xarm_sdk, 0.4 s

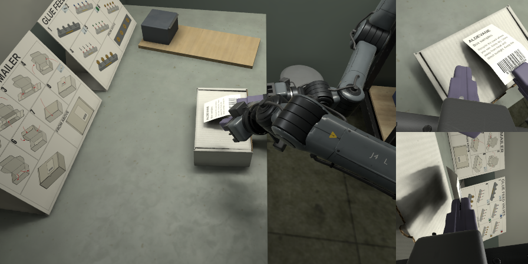R 548 3 132, 98 -7 -17, 17 -1 99, 0. L 599 93 152, 40 -54 -74, -72 -69 11, 0. Base. Camera 689 629 791, -2 -63 -78, -100 3 0
right.set_servo_cartesian([547.7, 2.8, 132.4, 99.9, 0.2, 86.1])
right.set_gripper_position(1)
left.set_servo_cartesian([599.4, 93.5, 152.1, 171.6, -41.4, -40.5])
left.set_gripper_position(0)
base.move(0.0, 0.0, 0.0)

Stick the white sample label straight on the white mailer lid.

right.set_servo_cartesian([546.8, 3.1, 114.5, 101.1, 0.2, 86.1])
right.set_gripper_position(0)
left.set_servo_cartesian([628.9, 62.7, 141.8, 171.7, -41.4, -40.0])
base.move(0.0, 0.1, 0.0)
